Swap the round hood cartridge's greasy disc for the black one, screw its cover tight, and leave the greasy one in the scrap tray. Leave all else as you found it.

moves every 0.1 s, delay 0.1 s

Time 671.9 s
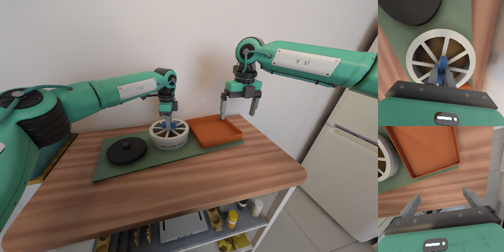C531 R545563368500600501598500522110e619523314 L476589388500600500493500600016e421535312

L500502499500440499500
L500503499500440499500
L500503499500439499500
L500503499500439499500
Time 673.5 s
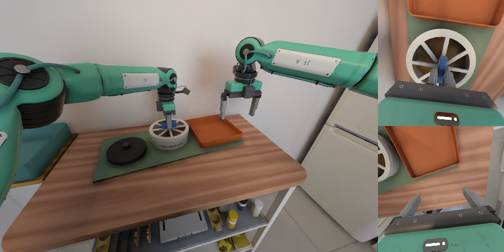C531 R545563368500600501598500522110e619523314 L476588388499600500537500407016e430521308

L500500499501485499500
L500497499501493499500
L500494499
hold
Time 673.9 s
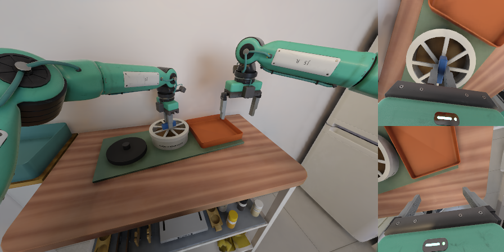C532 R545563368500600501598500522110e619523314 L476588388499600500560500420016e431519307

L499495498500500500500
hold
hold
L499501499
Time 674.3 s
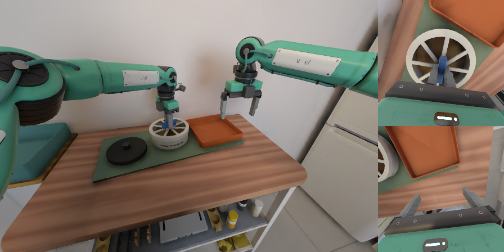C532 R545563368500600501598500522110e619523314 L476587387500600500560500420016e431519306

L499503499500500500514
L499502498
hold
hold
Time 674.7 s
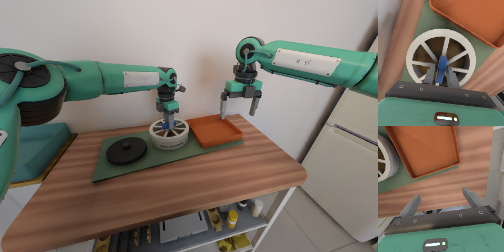C532 R545563368500600501598500522110e619523314 L476588388500600500560500420030e431519307

L499500499500503500540
L499499499500521500540
L500499499501540500536
L499499498501553500500
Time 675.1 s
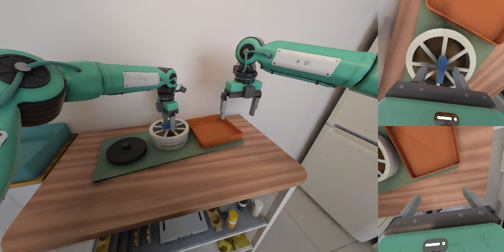C531 R545563368500600501598500522110e619523314 L476588388500600500550500413070e430520307

L499499498500558500500
L499499498500560500500
L499499499500559500500
L499499499501550500500e498508503
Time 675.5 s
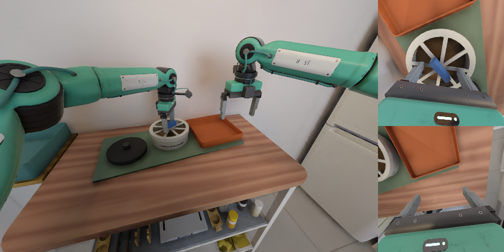C531 R545563368500600501598500522110e619523314 L477588387500600500472500404087e426524309

L499499499501540500500
L499498498500526500500
L500499498500514500460
L500500499500506500460
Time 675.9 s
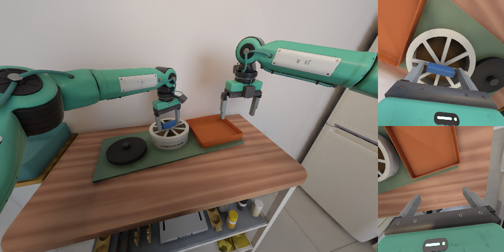C531 R545563368500600501598500522110e619523314 L476588388500600500423500437087e425526309

L499499499500502500460
L499499499500500500490
L499500498500496500490
L499501498500479500490
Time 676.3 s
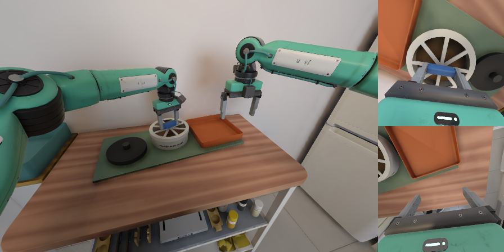C531 R545563368500600501598500522110e619523314 L476588388500600500419500441067e425526309

L499503499500460500500
L499503499500447500500
L499503498500442500500
L499503498500440499500
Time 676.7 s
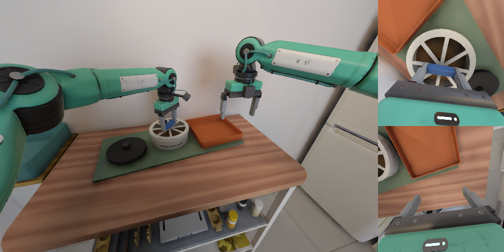C531 R545563368500600501598500522110e619523314 L476588388500600500457500410066e426524309

L499503498500442499500e509493499
L499502498500449499500
L500502498500460499500
L500501498500474499500
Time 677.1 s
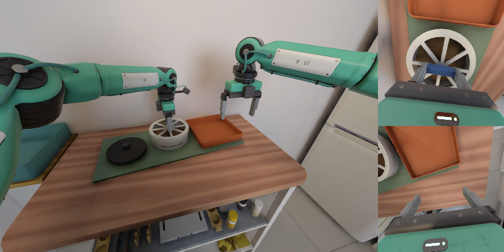C531 R545563368500600501598500522110e619523314 L476588388499600500536500407066e429520307

L500500498500485499500
L500497498500492499500
L500494498
L499494498
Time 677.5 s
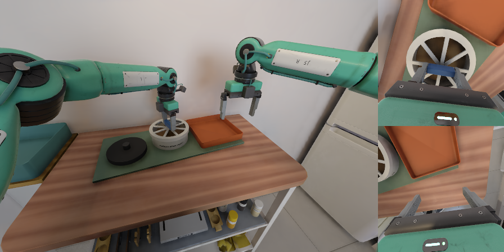C532 R545563368500600501598500522110e619523314 L476587388500600500559500419066e430519307

hold
hold
hold
L499490498
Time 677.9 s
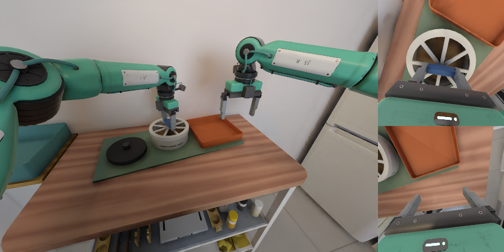C532 R545563368500600501598500522110e619523314 L476586387500600500559500420066e430519306

L497479496
L492466491500501500500
R498499499500500500460 L484460484
R489499501500501500460 L473462473500501500500
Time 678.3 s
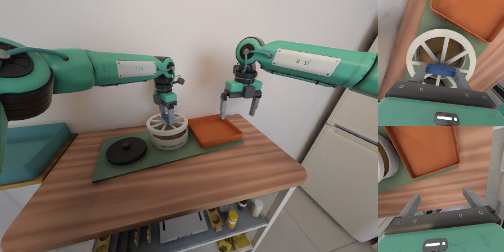C532 R545563368500600501598500522110e619523314 L474577385500600500559500419066e429515304

R478499504500501500460 L464470463500501500500
R462498509500502499475 L457481457500502500500e454472467
R450499513500504499500 L455490455e453477465
R441500516501505500500 L454495454499502500500e453484464
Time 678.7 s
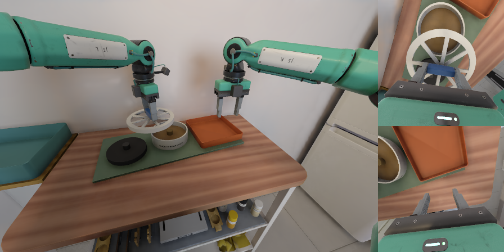C531 R533563371500600500598500519060e612521319 L459566370500600501557501418066e413502292

R438502517501506501500 L454497454499503500500e454489463
R437506517500506500500 L455498454
R437512516500506500500e439500521 L456498454500502500500
R439520516501507500500 L455498454499502500500
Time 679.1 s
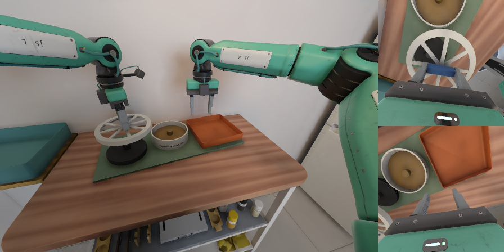C531 R508565379500600499599500511060e589517328 L441565352500600501555500416066e393496275

R442526515501507500500 L454497453499503500500
R449531514501505501500 L455497454
R456533512501504501500 L455498454499502501500e455520458
R469527509501503501500 L456498454499502501500e449535461
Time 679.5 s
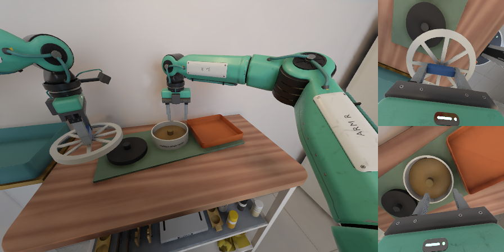C531 R485576385500600500600500502060e566522336 L423564333501600500552500414066e376497255

R479519506501502500500 L456497455e453538460
R491509503 L459497458500501500500e460539462
L464497462e468538466
L472498470499501501500
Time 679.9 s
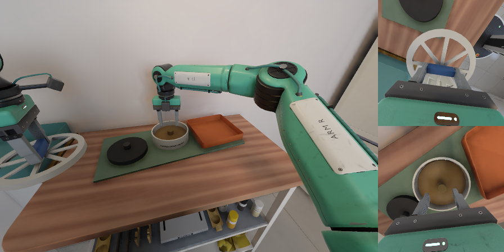C531 R477584388501600500600499500060e556527338 L405563315501600501550500413066e356512237

L482499480
L492499490
hold
R501499499
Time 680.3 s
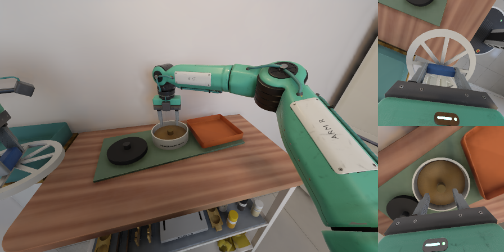C531 R477583388500600500600500500060e556527338 L398563308500600500549500413066e350520229

hold
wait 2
R502499498 L502499500
R502498498 L503499500
hold
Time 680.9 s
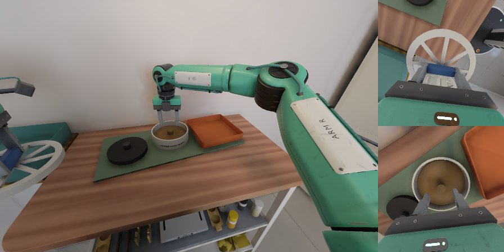C531 R477583387500600500600500500060e556527338 L398563308500600500549500413066e350520229

hold
L501498499
hold
R502503499500500500490
R502510499
